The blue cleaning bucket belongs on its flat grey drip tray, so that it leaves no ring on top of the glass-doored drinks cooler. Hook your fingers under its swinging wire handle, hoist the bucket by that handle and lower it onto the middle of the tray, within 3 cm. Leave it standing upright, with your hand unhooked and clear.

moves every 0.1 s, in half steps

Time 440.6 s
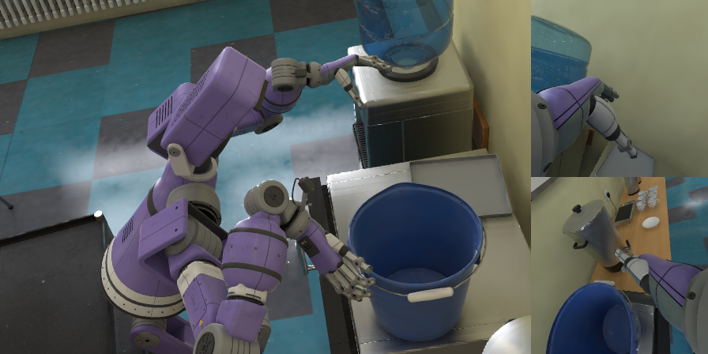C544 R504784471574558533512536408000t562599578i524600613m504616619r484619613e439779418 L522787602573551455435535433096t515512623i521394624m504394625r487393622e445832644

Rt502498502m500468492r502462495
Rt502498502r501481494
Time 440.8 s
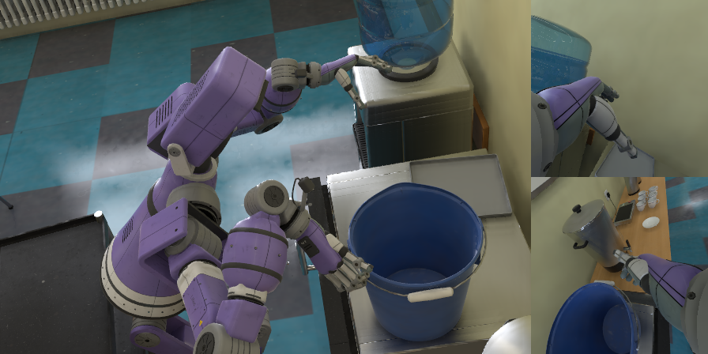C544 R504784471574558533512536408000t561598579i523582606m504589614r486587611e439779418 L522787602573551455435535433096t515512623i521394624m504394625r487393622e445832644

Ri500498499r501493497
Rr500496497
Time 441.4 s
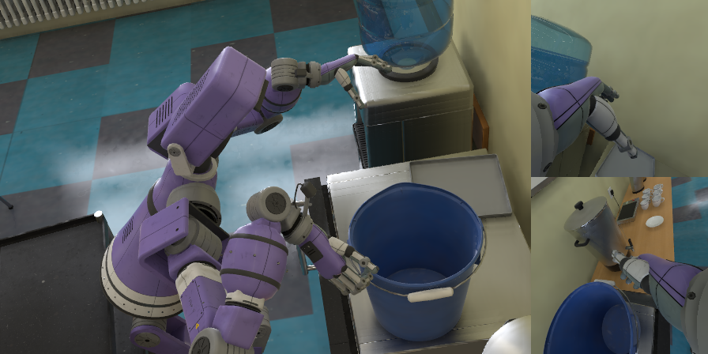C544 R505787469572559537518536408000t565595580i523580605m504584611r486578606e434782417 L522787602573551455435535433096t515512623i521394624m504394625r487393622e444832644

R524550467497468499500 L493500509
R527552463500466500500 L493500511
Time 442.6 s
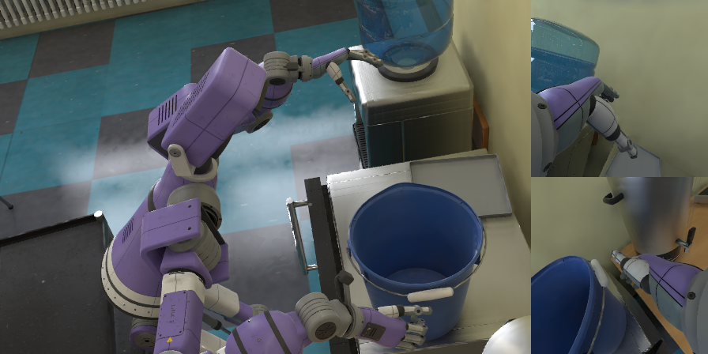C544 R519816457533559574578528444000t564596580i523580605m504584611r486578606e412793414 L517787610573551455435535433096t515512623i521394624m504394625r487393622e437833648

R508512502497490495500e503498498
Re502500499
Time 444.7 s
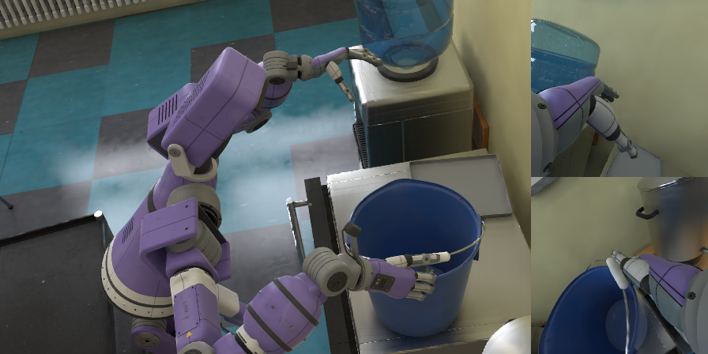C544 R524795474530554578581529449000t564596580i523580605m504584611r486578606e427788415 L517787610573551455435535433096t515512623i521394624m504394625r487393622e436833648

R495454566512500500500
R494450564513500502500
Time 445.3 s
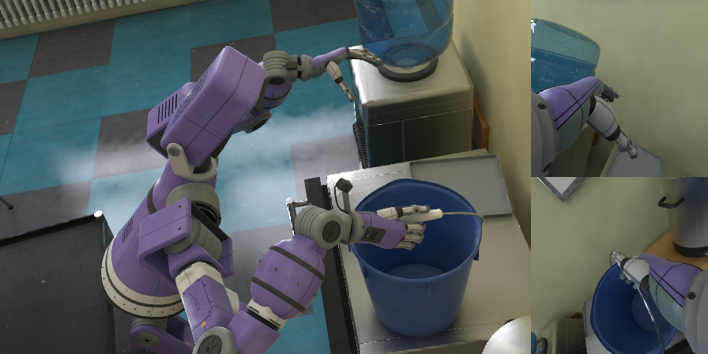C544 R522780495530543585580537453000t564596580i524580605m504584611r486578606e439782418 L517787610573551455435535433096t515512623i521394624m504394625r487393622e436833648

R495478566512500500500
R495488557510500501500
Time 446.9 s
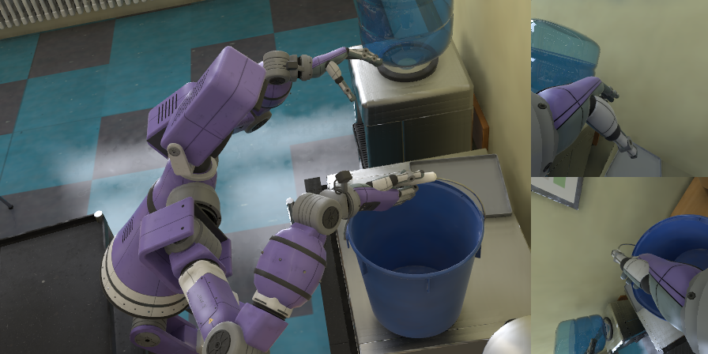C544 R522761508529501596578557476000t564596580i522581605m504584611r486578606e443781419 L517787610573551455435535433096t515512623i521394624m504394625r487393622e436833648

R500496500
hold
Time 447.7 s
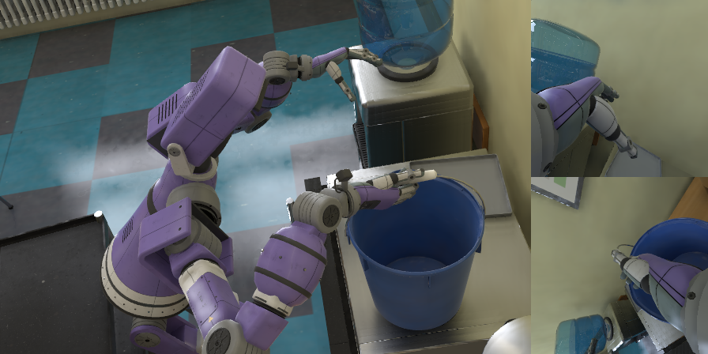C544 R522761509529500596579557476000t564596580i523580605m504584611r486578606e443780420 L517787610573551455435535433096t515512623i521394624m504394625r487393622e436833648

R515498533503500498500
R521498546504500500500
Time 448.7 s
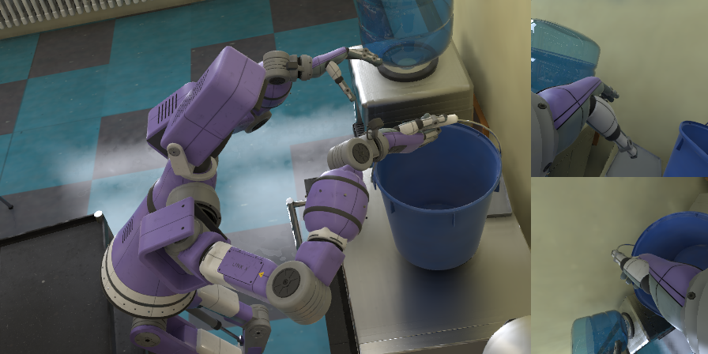C544 R540759549528489595579560484000t564596580i523580605m504584611r486578606e475771445 L517787610573551456435535433096t515512623i521394624m504394625r487393622e436832648

R555498623504502500500
R553498615i501499499
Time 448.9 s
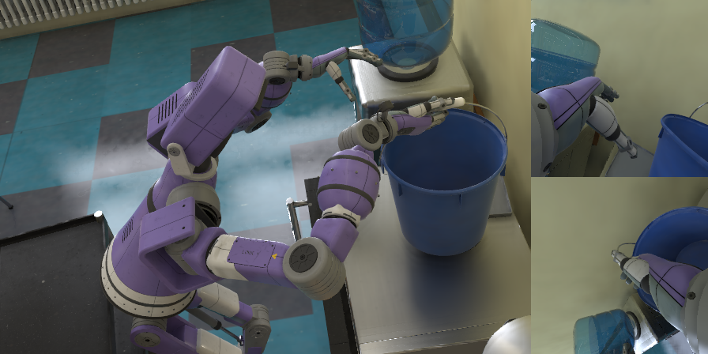C544 R546759562528488595578560485000t564596580i523580605m504584611r486578606e482771457 L517787610573551456435535433096t515512623i521394624m504394625r487393622e436833648

R549498608
R544498597e529488602
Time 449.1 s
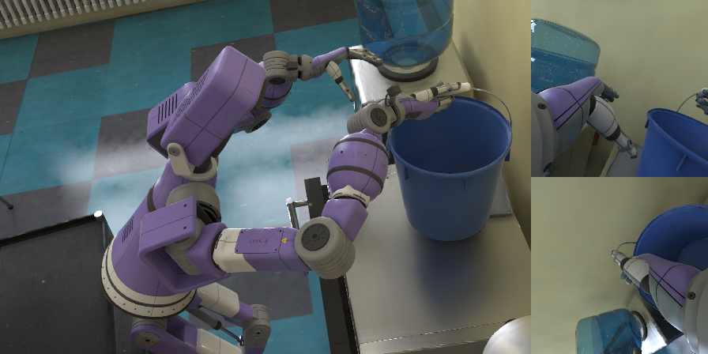C544 R552759574528487595578560485000t564596580i523580604m504584611r486578606e487771468 L517787610573551456435535433096t515512623i521394624m504394625r487393622e436833648

R540496586i501499500
R534496573
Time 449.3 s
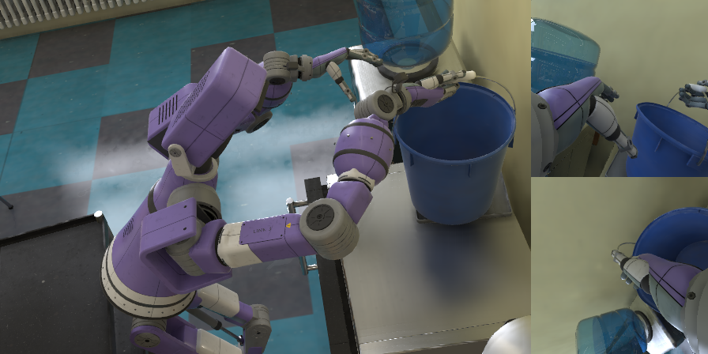C544 R556760583528487595578560485000t564596580i523580604m504584611r486578606e489770478 L517787610573551456435535433096t515512623i521394624m504394625r487393622e437833648

R527494561
R523498547i501499501
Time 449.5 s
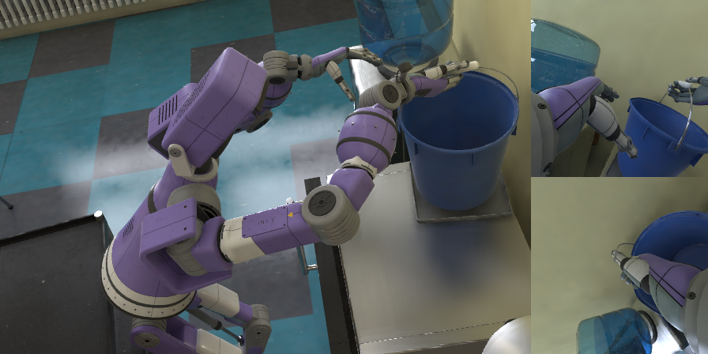C544 R559759590528487595578560485000t564596580i523581604m504584611r486578606e490769486 L517787610573551456435535433096t515512623i521394624m504394625r487393622e437833648

R520498537
R513498525
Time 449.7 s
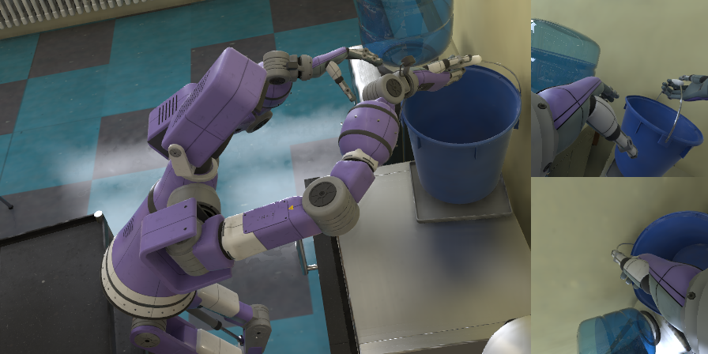C544 R561759594528487595578560485000t564596580i523581605m504584611r486578606e491769491 L517787610573551456435535433096t515512623i521394624m504394625r487393622e437833648

R507498515
R503498505
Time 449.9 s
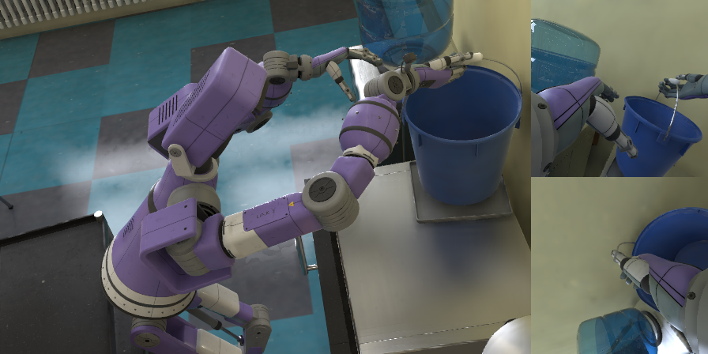C544 R562759596529487595578560485000t564596580i523581605m504584611r486578606e491770494 L517787610573551456435535433096t515512623i521394624m504394625r487393622e436833648

R501498502499500498500
Ri500498500
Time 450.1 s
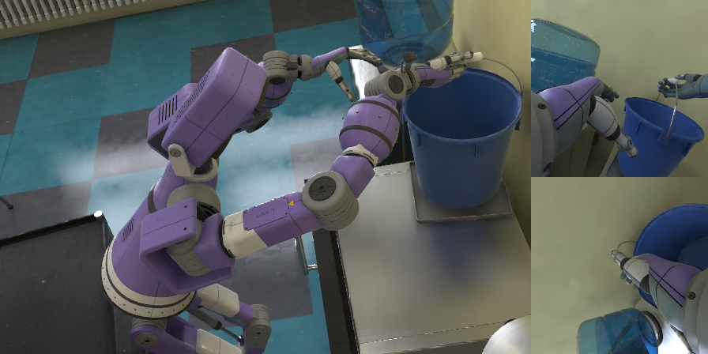C544 R562759596529487595578560485000t564596580i523581605m504584611r486578606e491770494 L517787610573551455435535433096t515512623i521394624m504394625r487393622e436833648

hold
hold
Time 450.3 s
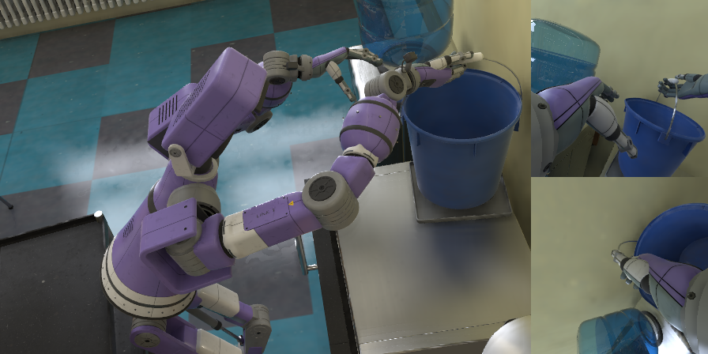C544 R562759596529487595578560485000t564596580i523581605m504584611r486578606e491770494 L517787610573551455435535433096t515512623i521394624m504394625r487393622e436833648

hold
hold
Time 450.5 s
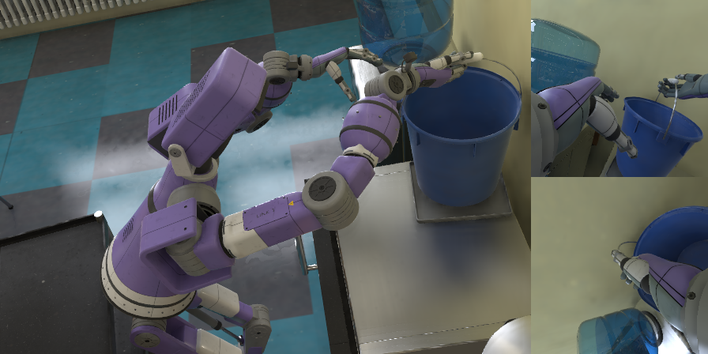C544 R562759596529487595578560485000t564596580i523581605m504584611r486578606e491770494 L517787610573551455435535433096t515512623i521394624m504394625r487393622e436833648

hold
hold
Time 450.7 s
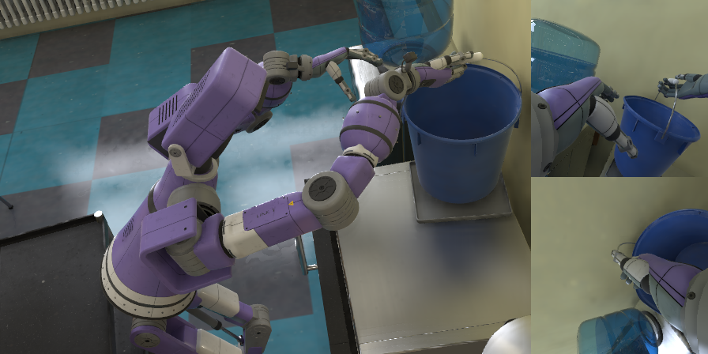C544 R562759596529487595578560485000t564596580i523580605m504584611r486578606e491770494 L517787610573551455435535433096t515512623i521394624m504394625r487393622e436833648

hold
Ri501498499
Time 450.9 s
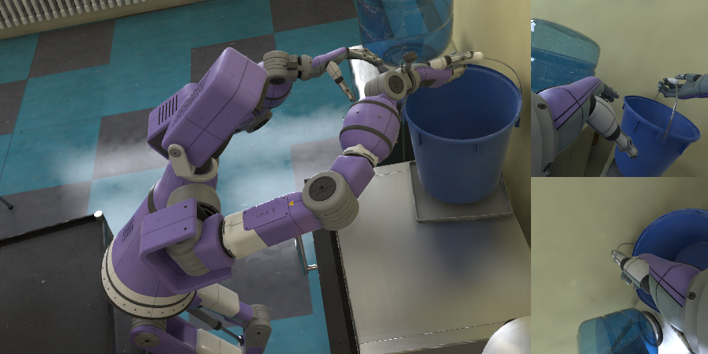C544 R562759596529487595578560485000t564596580i523580605m504584611r486578606e491770494 L517787610573551455435535433096t515512623i521394624m504394625r487393622e436833648

hold
hold
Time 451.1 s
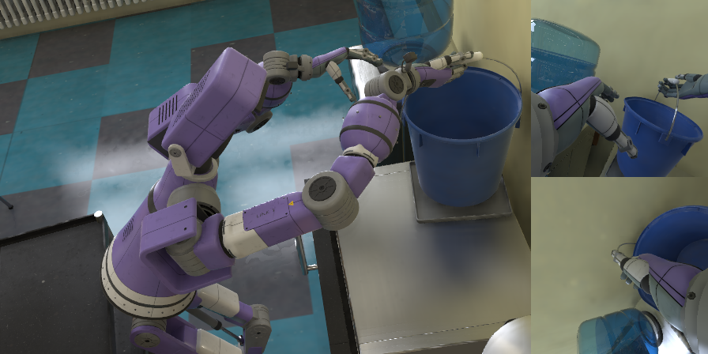C544 R562759596529487595578560485000t564596580i523580604m504584611r486578606e491770494 L517787610573551455435535433096t515512623i521394624m504394625r487393622e436833648

hold
Ri501499500
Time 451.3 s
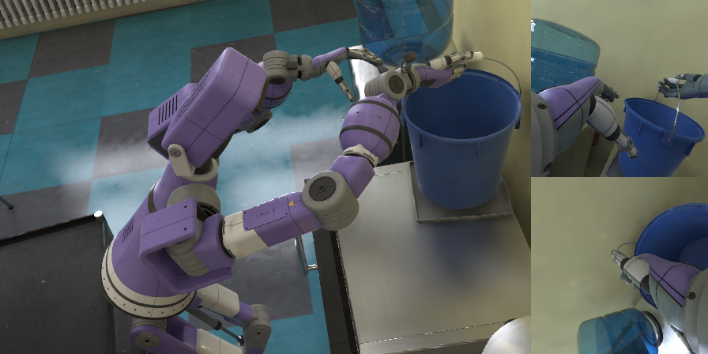C544 R562759596529487595578560485000t564596580i523580604m504584611r486578606e491770494 L517787610573551455435535433096t515512623i521394624m504394625r487393622e436833648

hold
hold
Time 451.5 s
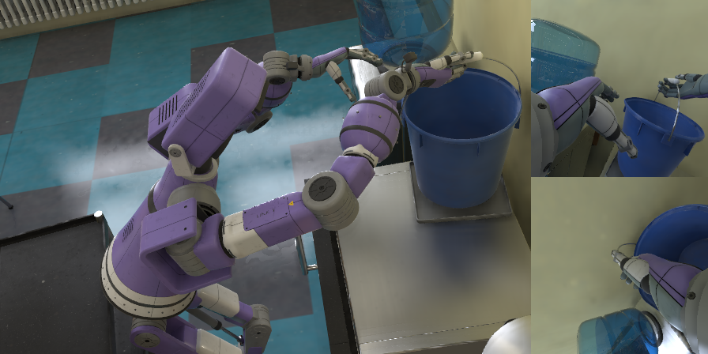C544 R562759596529487595578560485000t564596580i523580604m504584611r486578606e491770494 L517787610573551455435535433096t515512623i521394624m504394625r487393622e436833648

R501502502i501500501
R502506503
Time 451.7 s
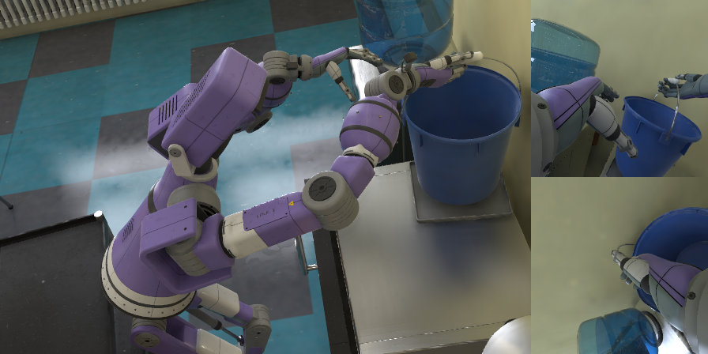C544 R562759596529487595578560485000t564596580i523580604m504584611r486578606e491770494 L517787610573551455435535433096t515512623i521394624m504394625r487393622e436833648

R500510500
R500512496
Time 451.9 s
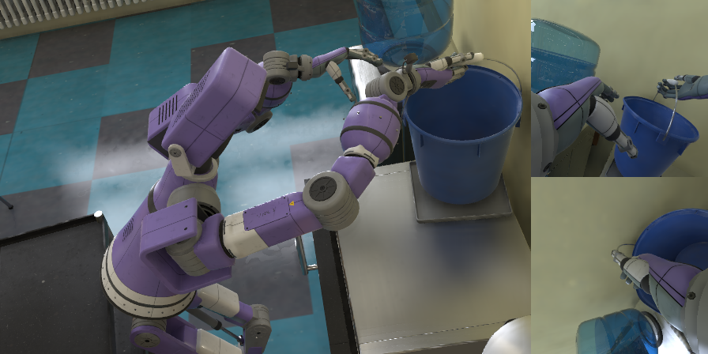C544 R563761597529487595578560485000t564596580i523581605m504584611r486578606e491770494 L517787610573551455435535433096t515512623i521394624m504394625r487393622e436833648

R498512489
R497512488
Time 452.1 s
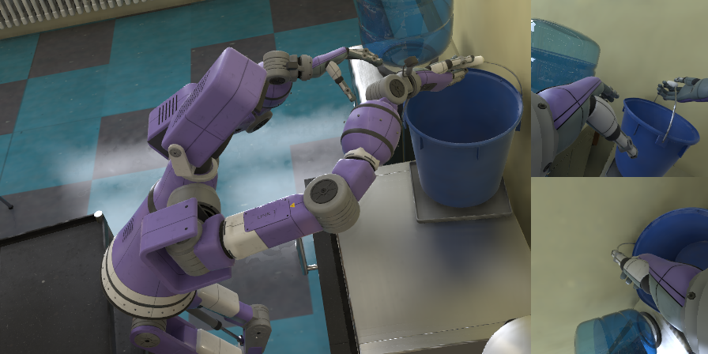C544 R563762596529487595578560485000t564596580i523581605m504584611r486578606e491771493 L517787610573551455435535433096t515512623i521394624m504394625r487393622e436833648

R497514490
R497516495
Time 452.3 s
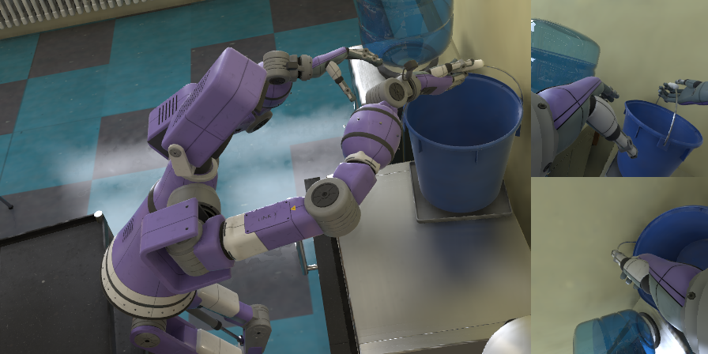C544 R562764595529487595578560485000t564596580i523581605m504584611r486578606e491772491 L517787610573551455435535433096t515512623i521394624m504394625r487393622e436833648

R498516497i501498500
R499516498
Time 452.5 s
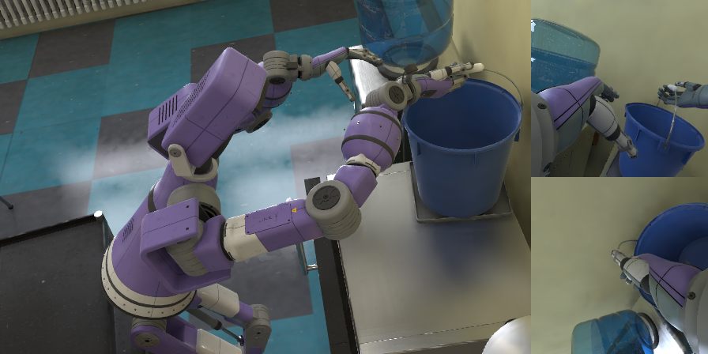C544 R562766594529487595578560485000t564596580i523581605m504584611r486578606e492773491 L517787610573551455435535433096t515512623i521394624m504394625r487393622e436833648

R500516500
R498516501
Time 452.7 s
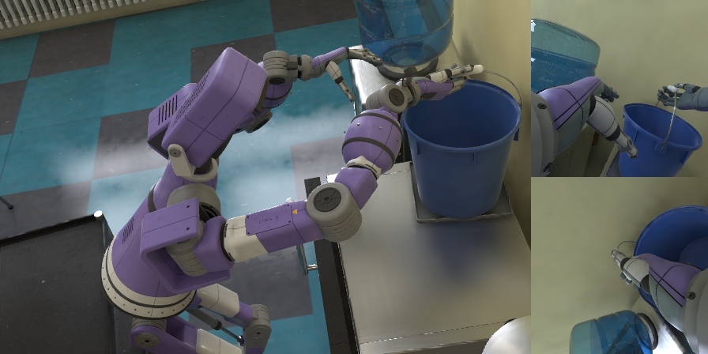C544 R562767594529487595579560485000t564596580i524579605m504584611r486578606e492774490 L517787610573551455435535433096t515512623i521394624m504394625r487393622e436833648

R500516500i500500499
R500514500500500500500i499501500
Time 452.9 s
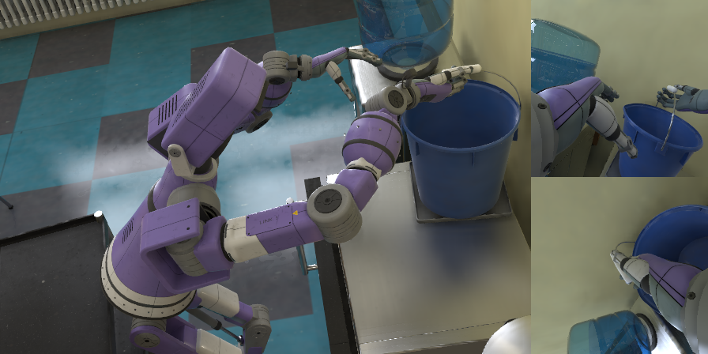C544 R562769594529487595579560484000t564596580i524579605m504584611r486578606e492775490 L517787610573551455435535433096t515512623i521394624m504394625r487393622e436833648

hold
hold
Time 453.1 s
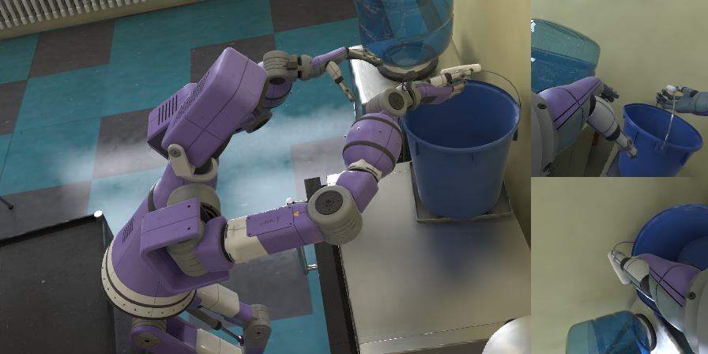C544 R562770594529487595579560485000t564596580i523580605m504584611r486578606e492776490 L517787610573551455435535433096t515512623i521394624m504394625r487393622e436833648

hold
R497496507
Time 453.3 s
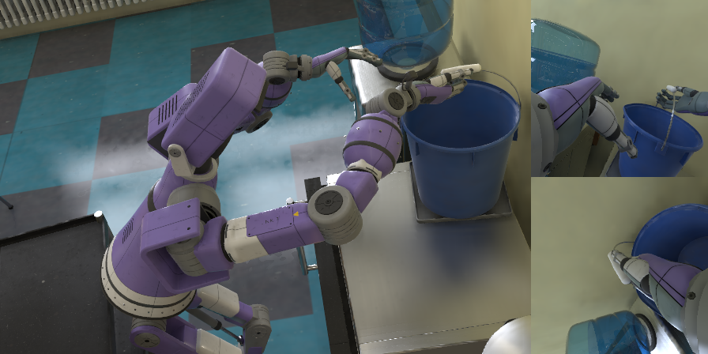C544 R562770594529487595579560485000t564596580i523580605m504584611r486578606e492776490 L517787610573551455435535433096t515512623i521394624m504394625r487393622e436833648

R496490512
R497486511
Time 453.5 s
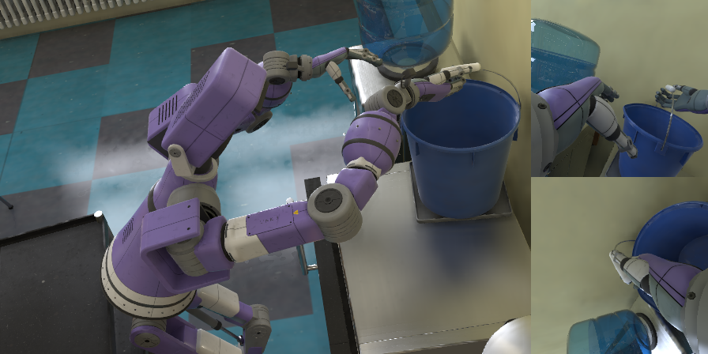C544 R561768596529487595579560485000t564596580i523580605m504584611r486578606e492775491 L517787610573551455435535433096t515512623i521394624m504394625r487393622e436833648

R499484503e498482504
R500486496
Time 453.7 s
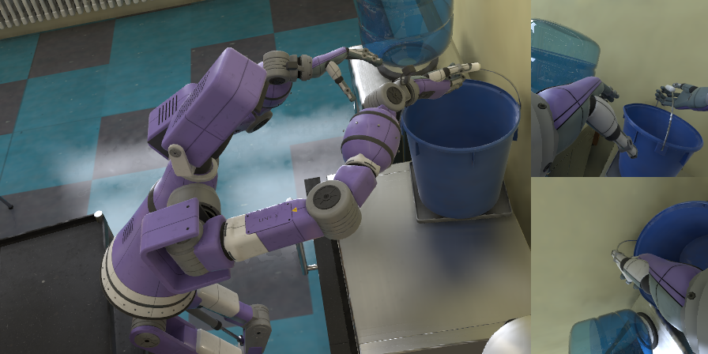C544 R561767596529487595579560485000t564596580i523580605m504584611r486578606e492774492 L517787610573551455435535433096t515512623i521394624m504394625r487393622e437833648

R498490489
R498488489
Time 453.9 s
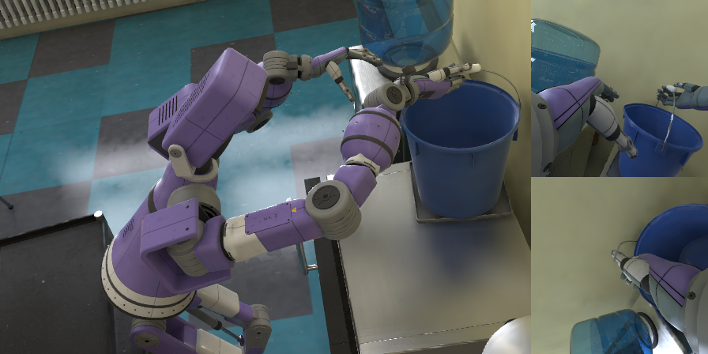C544 R561766595529487595578560485000t564596580i523581605m504584611r486578606e492773491 L517787610573551455435535433096t515512623i521394624m504394625r487393622e437833648

R498484492
R497476495
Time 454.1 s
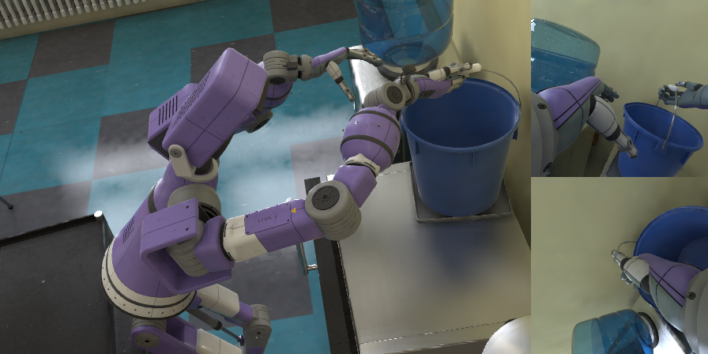C544 R561765594529487595578560485000t564596580i522581605m504584611r486578606e491772490 L517787610573551455435535433096t515512623i521394624m504394625r487393622e437833648

R499474498i501499499
R500478500
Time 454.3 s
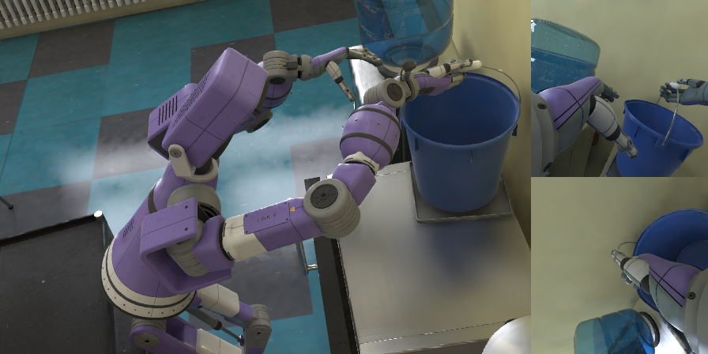C544 R561762594529486595578560485000t564596580i523581605m504584611r486578606e491771490 L517787610573551455435535433096t515512623i521394624m504394625r487393622e437833648

hold
Ri501498500
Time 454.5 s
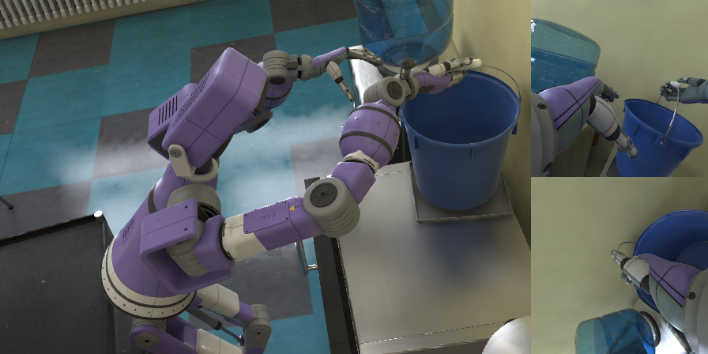C544 R561761594529487595578560485000t564596580i523581604m504584611r486578606e491771490 L517787610573551455435535433096t515512623i521394624m504394625r487393622e437833648

hold
hold
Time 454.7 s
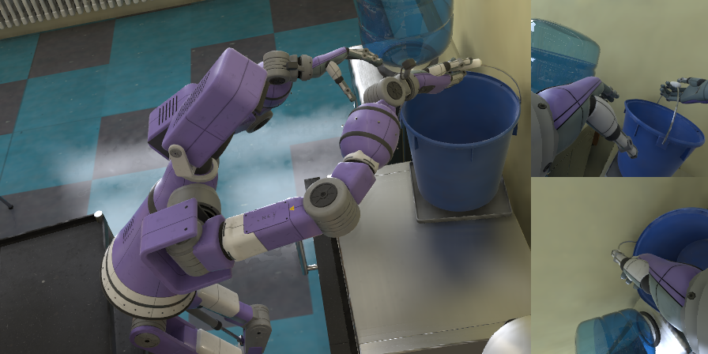C544 R561761594529486595578560485000t564596580i523581604m504584611r486578606e491771490 L517787610573551455435535433096t515512623i521394624m504394625r487393622e437833648

hold
hold
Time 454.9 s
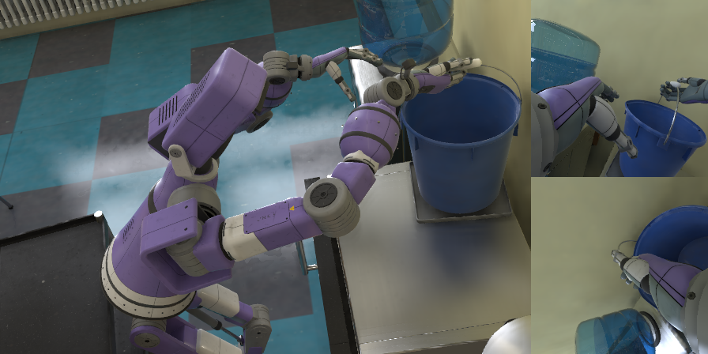C544 R561761594529486595578560485000t564596580i523581604m504584611r486578606e491771490 L517787610573551455435535433096t515512623i521394624m504394625r487393622e437833648

Ri501498501
hold
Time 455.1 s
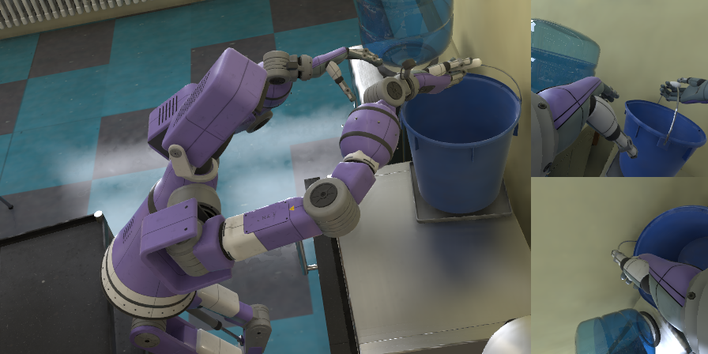C544 R561761594529486595578560485000t564596580i523581605m504584611r486578606e491771490 L517787610573551455435535433096t515512623i521394624m504394625r487393622e437833648

R498500501
R499502503i501498500
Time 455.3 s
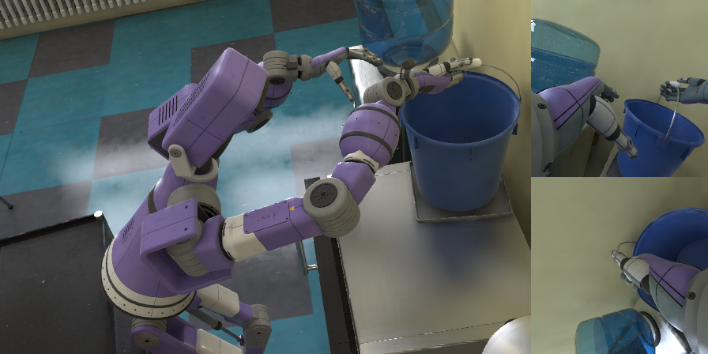C544 R561762594529486595578560485000t564596580i523580605m504584611r486578606e491771490 L517787610573551455435535433096t515512623i521394624m504394625r487393622e437833648

R500506504
R501506506
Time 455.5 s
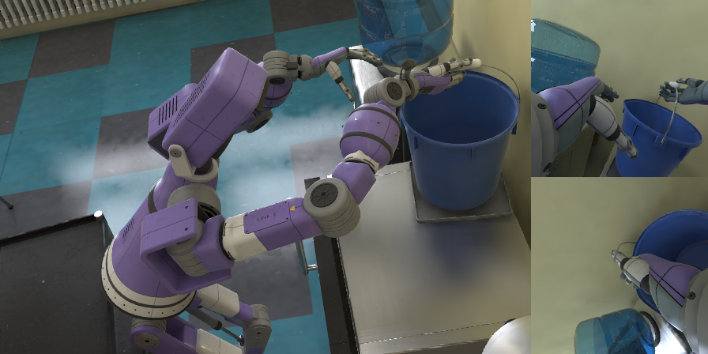C544 R561763595529486595578560485000t564596580i523580605m504584611r486578606e491771491 L517787610573551455435535433096t515512623i521394624m504394625r487393622e437833648

R501506506
R500506504
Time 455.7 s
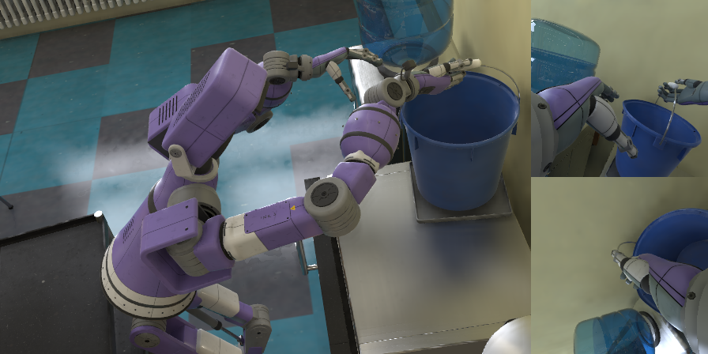C544 R561763595529486595578560485000t564596580i523580605m504584611r486578606e491772492 L517787610573551455435535433096t515512623i521394624m504394625r487393622e437833648

R499508503
R500510500i501498499
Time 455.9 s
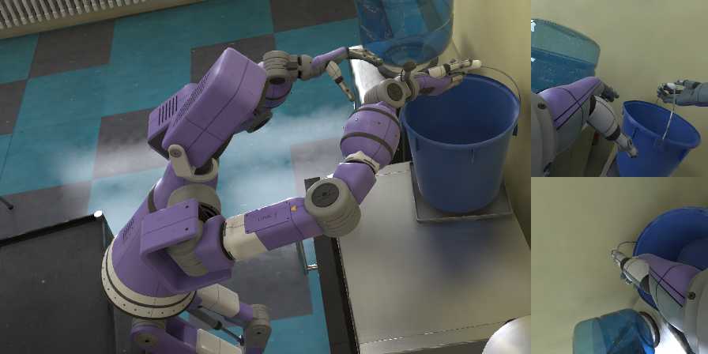C544 R561764596529486595578560485000t564596580i523580605m504584611r486578606e491772492 L517787610573551455435535433096t515512623i521394624m504394625r487393622e437833648

R502512499
R501514497
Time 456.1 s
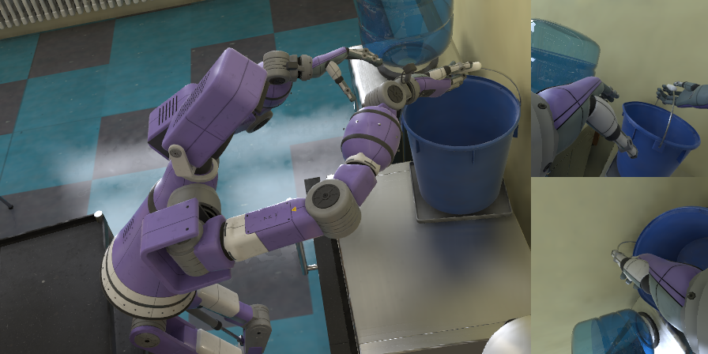C544 R562766595529486595578560485000t564596580i523580604m504584611r486578606e492773492 L517787610573551455435535433096t515512623i521394624m504394625r487393622e437833648

R500516500i501499500
R498514501
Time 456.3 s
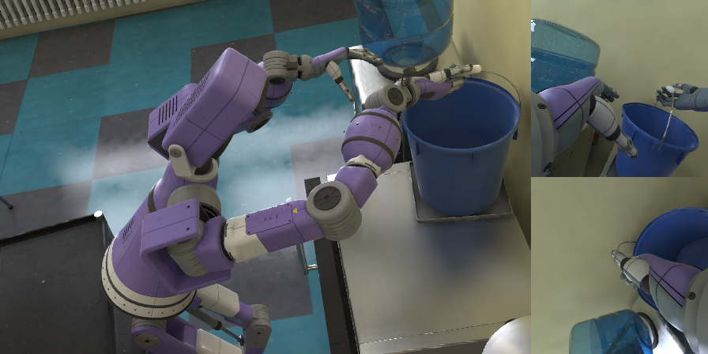C544 R562768595529486595578560485000t564596580i524580604m504584611r486578606e492774491 L517787610573551455435535433096t515512623i521394624m504394625r487393622e437833648

R498512501
R499512498i500500501
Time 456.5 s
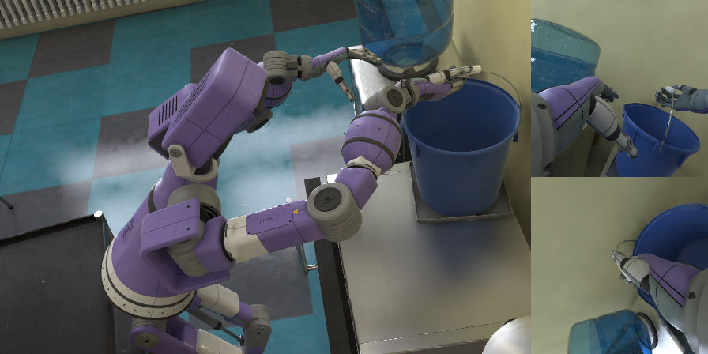C544 R561769595529486595579560485000t564596580i524579605m504584611r486578606e492775491 L517787610573551455435535433096t515512623i521394624m504394625r487393622e437833648

R500510500
Ri499501500
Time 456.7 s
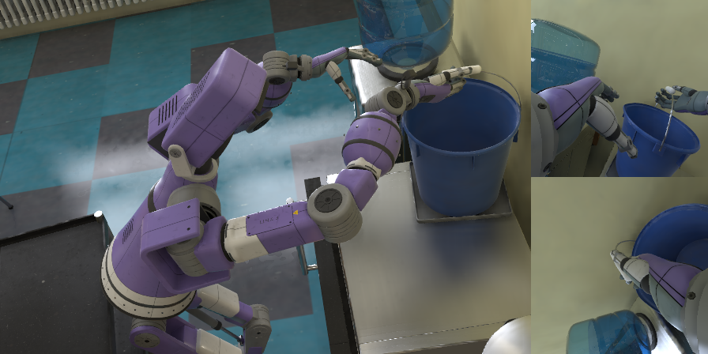C544 R562769595529487595579560485000t564596580i524580605m504584611r486578606e492775491 L517787610573551455435535433096t515512623i521394624m504394625r487393622e437833648

hold
R500502500
hold
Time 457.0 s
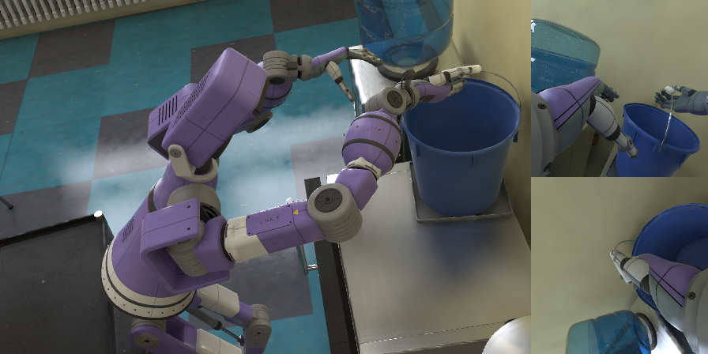C544 R562770595529487595579560485000t564596580i523580605m504584611r486578606e492776491 L517787610573551455435535433096t515512623i521394624m504394625r487393622e437833648

R500506496
R500512493499500503500
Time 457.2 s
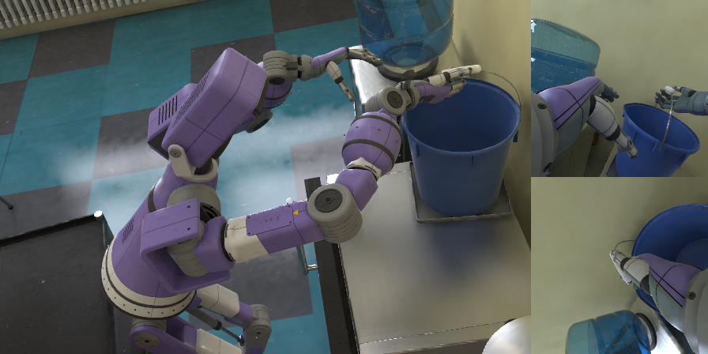C544 R561770595529487595579560485000t564596580i523580605m504584611r486578606e492776491 L517787610573551455435535433096t515512623i521394624m504394625r487393622e437833648

R502522480495500503500
R500528465488500500500
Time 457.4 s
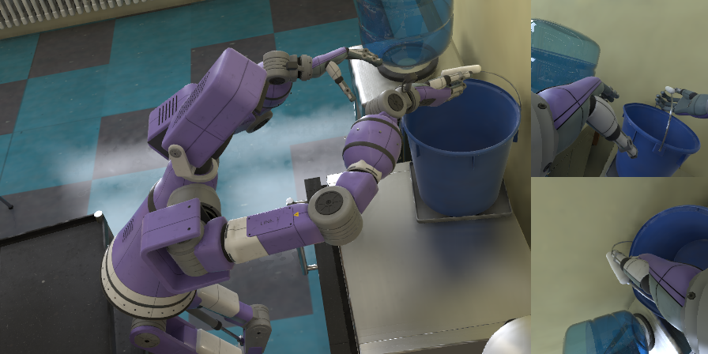C544 R562772594529489595578560484000t564596580i523580605m504584611r486578606e492776489 L517787610573551455435535433096t515512623i521394624m504394625r487393622e437833648

R494522443482500497500
R483508426477500497500e487468431
